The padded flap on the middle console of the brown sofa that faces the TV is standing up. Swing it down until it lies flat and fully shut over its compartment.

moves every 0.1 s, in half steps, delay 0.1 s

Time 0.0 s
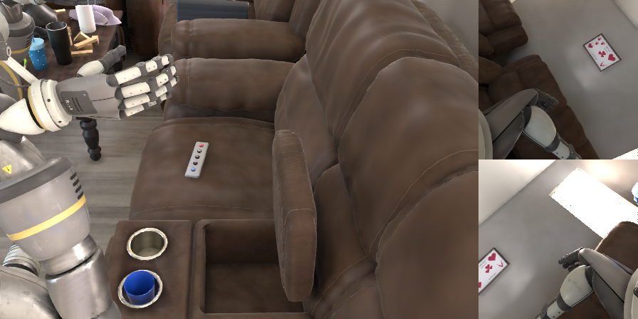C541 R465572380562485577575482437081t513490603i518589604m503590605r489590602l476588586e446652329 L412593494571484431429486431080t513510603i518411604m503411605r489410602l476412586e343674501

hold
R508510506494500500500
R520524516484502502500
R534540528474504504500
R542550536468504504500
R546558540462504506500e492508478
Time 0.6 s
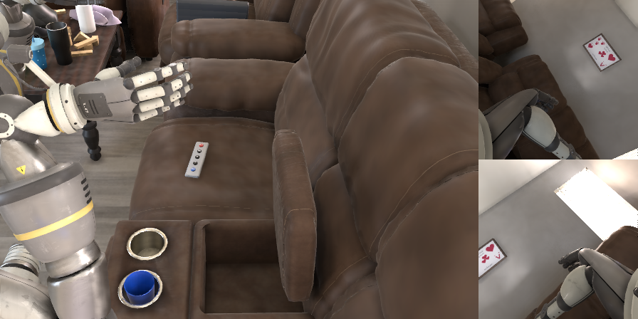C541 R471579384563497578575475438081t513490603i518589604m503590605r489590602l476588586e445653327 L412593494571484431429486431080t513510603i518411604m503411605r489410602l476412586e343674501

R550562540460506506500e494502478
R550562538462506504500e496500484
R550564538462504504500e498500488
R550564538462504504500e500498494
R548564538462504504500e502494498
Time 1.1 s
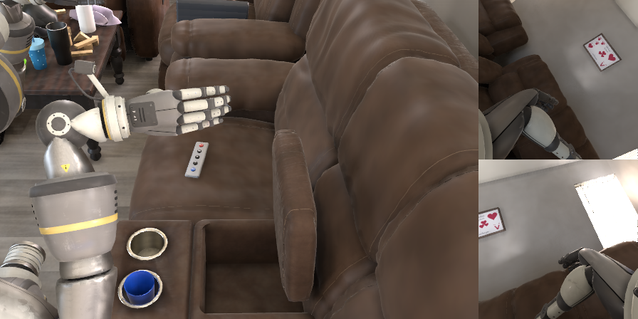C541 R484596394566527570573457447081t513490603i518589604m503590605r489590602l476588586e444654323 L412593494571484431429486431080t513510603i518411604m503411605r489410602l476412586e343674501

R548566538460504504500
R548566536460504506500
R548566536462502504500
R546568536462502504500e506490512
R546570534462504504500e508488514
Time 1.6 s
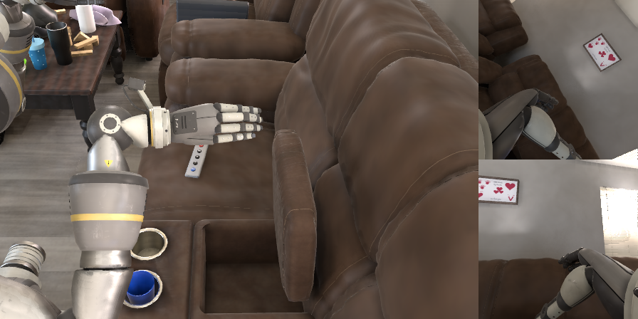C541 R497615404566552553574444463081t513490603i518589604m503590605r489590602l476588586e444653324 L412593494571484431429486431080t513510603i518411604m503411605r489410602l476412586e343674501

R546568534462504504500
R546570534460502504500
R544570534460502502500
R542570532462502502500e508488530
R542570532462502502500
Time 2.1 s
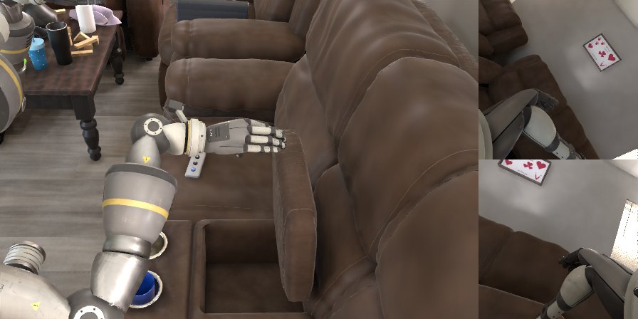C541 R509635412566570529575436483081t513490603i518589604m503590605r489590602l476588586e446651330 L412593494571484431429486431080t513510603i518411604m503411605r489410602l476412586e343674501

R540568528464502504500
R536564526466502504500
R530550520472502502500
R520534514480502500500
R510520508490500500500e502492514
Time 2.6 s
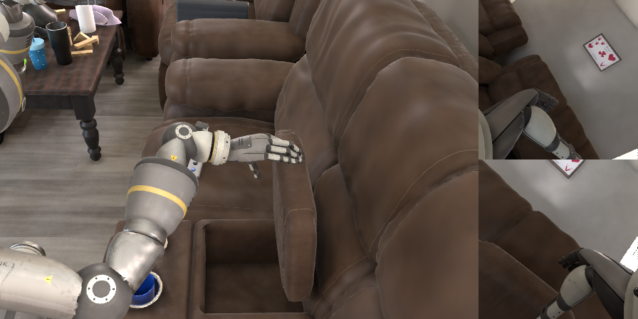C541 R519651418564576505576436501081t513490603i518589604m503590605r489590602l476588586e448649340 L412593494571484431429486431080t513510603i518411604m503411605r489410602l476412586e343674501

R504508504e502494504
hold
R500500500500500500500
hold
R508510502500502504500
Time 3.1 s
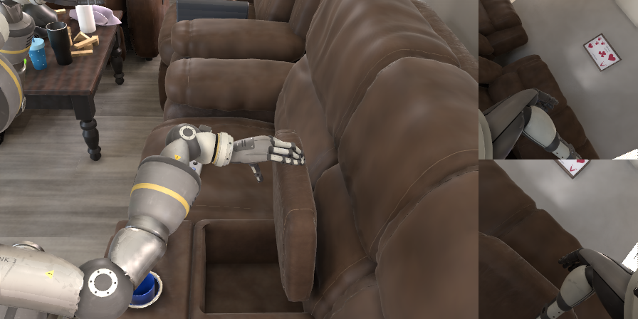C541 R520653418564577503576436503081t513490603i518589604m503590605r489590602l476588586e448648341 L412593494571484431429486431080t513510603i518411604m503411605r489410602l476412586e343674501

R522526508500502508500
R534538508500502510500
R538540504500500512500
R532540502500500510500
R520544500500500508500
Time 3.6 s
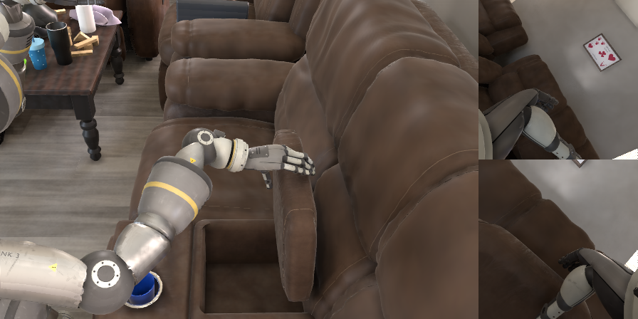C541 R527661420558582502581442503081t513490603i518589604m503590605r489590602l476588586e448649346 L412593494571484431429486431080t513510603i518411604m503411605r489410602l476412586e343674501

R500542500e496512502
R478530500e496514490
R458520498500500498500e494520480
R442520499500500496500e490528476
R434524497500500492500i500497501e488532474
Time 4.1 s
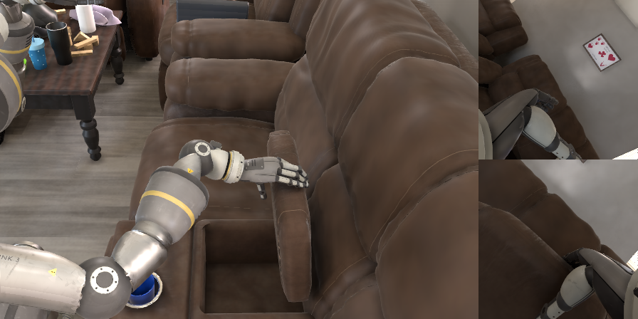C541 R522668419557582502582443502081t513490603i518592603m503590605r489590602l476588586e446653345 L412593494571484431429486431080t513510603i518411604m503411605r489410602l476412586e343674501

R426526497500500490500i500496502e486536474
R424524497500500490500i500495502e484534478
R428520499500500492500e484530484
R432522499498500492500e484528486
R432530499500500492500i500501500e482532490
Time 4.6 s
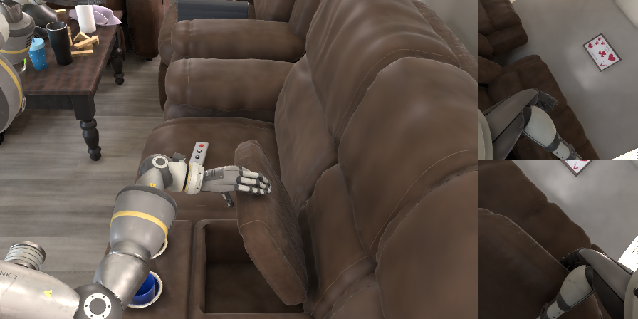C541 R503674419564577503577436503081t513490603i517587605m503590605r489590602l476588586e443661339 L412593494571484431429486431080t513510603i518411604m503411605r489410602l476412586e343674501

R432546497500500492500i500502499e478536490
R434556497500502494500e474540492
R440570499500502496500e470542496
R448580501500500496500t500502501e468542498
R456586500e468540500
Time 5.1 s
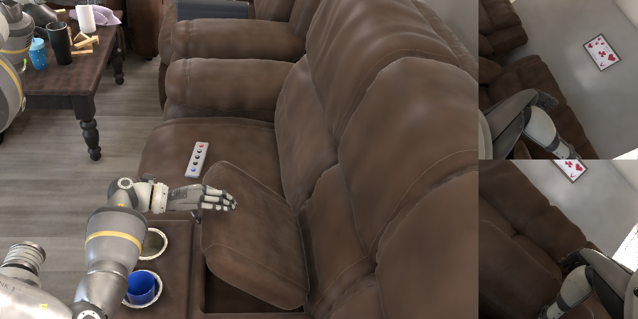C541 R486688418568573502573432502081t512488603i517586605m503590605r489590602l476588586e436671336 L412593494571484431429486431080t513510603i518411604m503411605r489410602l476412586e343674501

R464590498e468538502
R472588500t500503501e470534504
R478586500e472530508
R486580500t500504501e476526510
R492574498e478522510
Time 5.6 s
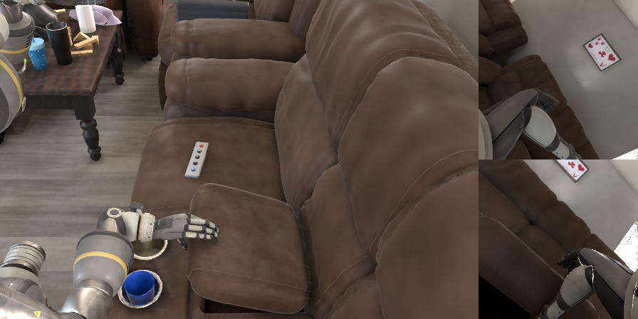C541 R478712418569572502572431502081t512488603i517586605m503590605r489590602l476588586e428681337 L412593494571484431429486431080t513510603i518411604m503411605r489410602l476412586e343674501

R496564500e482518512
R498554500e484514512
R500544500e488510512
R502536500
R502528500t500504502
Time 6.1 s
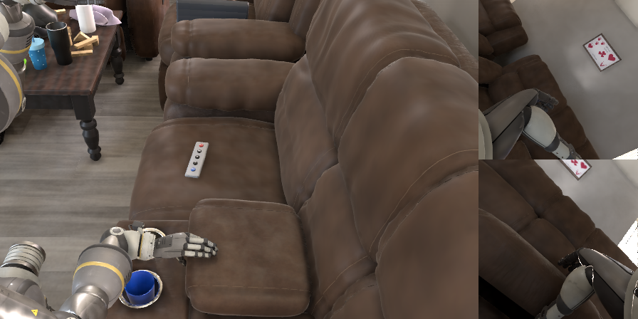C541 R477727418569572502572431502081t513488603i517586605m503590605r489590602l476588586e423686341 L412593494571484431429486431080t513510603i518411604m503411605r489410602l476412586e343674501

R502522500
R502518500
R502514500t500505502
R502510500
R502506500
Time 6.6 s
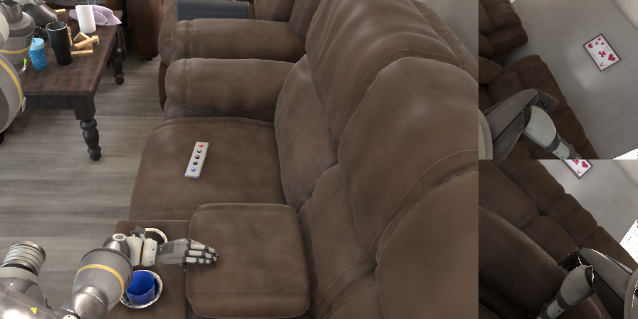C541 R477733418569573503573431502081t513489603i517586605m503590605r489590602l476588586e421687343 L412593494571484431429486431080t513510603i518411604m503411605r489410602l476412586e343674501

R502506500
R502506500
R502508500
R502508500
R502508500
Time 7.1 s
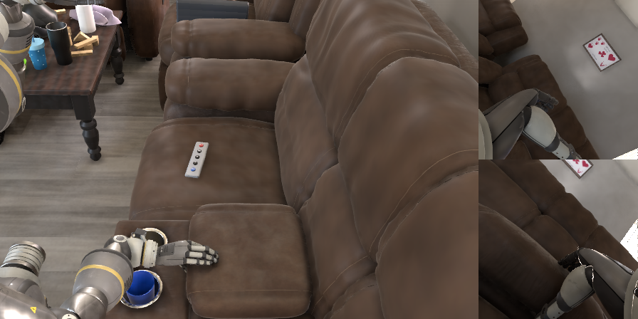C541 R478734418569573503573431502081t512490603i517587605m503590605r489590602l476588586e421687343 L412593494571484431429486431080t513510603i518411604m503411605r489410602l476412586e343674501

R502510498i501503499
R502512498
R502512500t501503501i501502499
R502510500
hold
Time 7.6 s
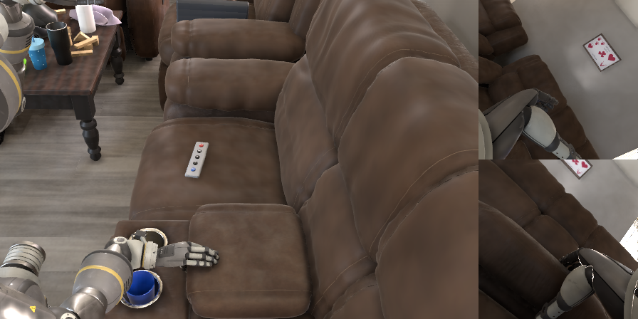C541 R478735418569572503572431502081t513491604i518590604m503592605r489590602l476588586e420688344 L412593494571484431429486431080t513510603i518411604m503411605r489410602l476412586e343674501

Rt501501500m500497501
hold
Rt501500500m500496501
R500506498i500499500
R496504498m500495501
R486498498t500499500
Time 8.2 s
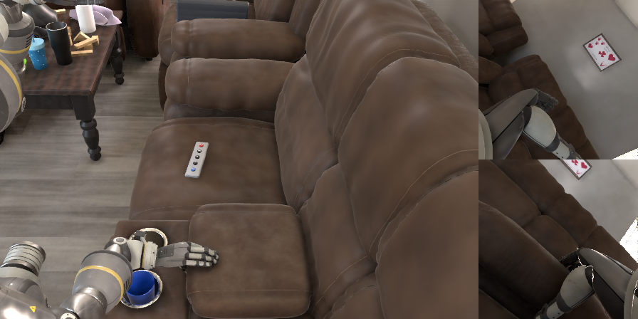C541 R478735418570572503572430502081t513491604i518590604m503592605r489590602l476588586e420688344 L412593494571484431429486431080t513510603i518411604m503411605r489410602l476412586e343674501

R476488498500500502500m500495501
R464470498500500498500t499498500e502498484
R456448498500500494500m500499500e506496482
R448432499500500490500m500502500e504496480
R442424499500500488500e502498484
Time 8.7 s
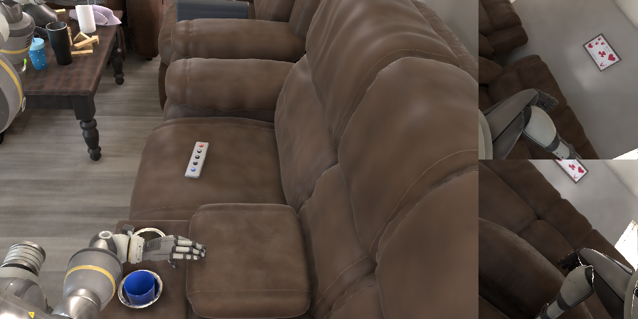C541 R469727418571570503570429502081t513489603i518586605m503587606r489590602l476588586e420688340 L412593494571484431429486431080t513510603i518411604m503411605r489410602l476412586e343674501

R448426499500500490500m500502500
R456438500500500492500e486510490
R470458500500500494500e480516492
hold
hold
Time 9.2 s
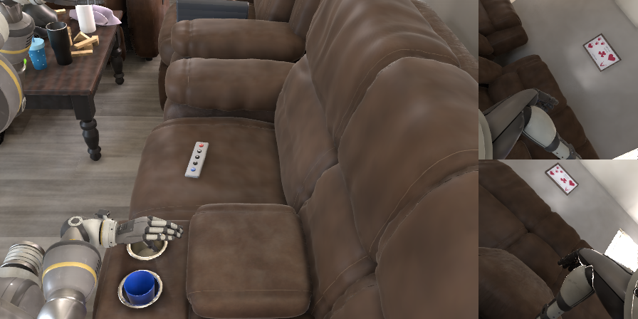C541 R458711417576564503564424502081t513489603i518586605m503589606r489590602l476588586e418689337 L412593494571484431429486431080t513510603i518411604m503411605r489410602l476412586e343674501

hold
R500500500
hold
hold
hold
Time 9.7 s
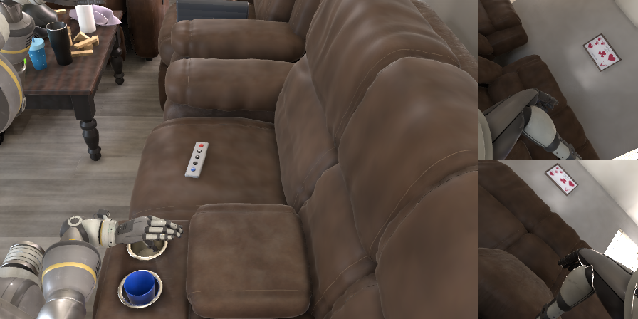C541 R458711417577564503564423502081t513489603i518586605m503589606r489590602l476588586e418690337 L412593494571484431429486431080t513510603i518411604m503411605r489410602l476412586e343674501

hold
hold
hold
hold
hold
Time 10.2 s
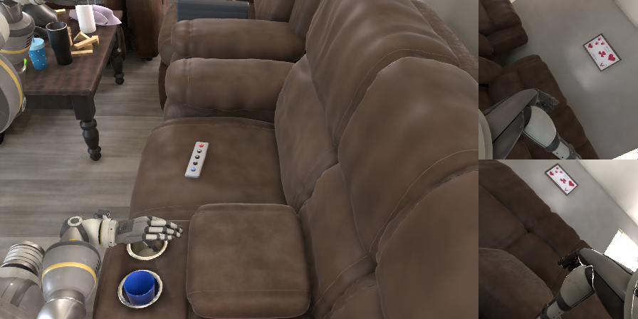C541 R458711417577564503564423502081t513489603i518586605m503589606r489590602l476588586e418690337 L412593494571484431429486431080t513510603i518411604m503411605r489410602l476412586e343674501

done
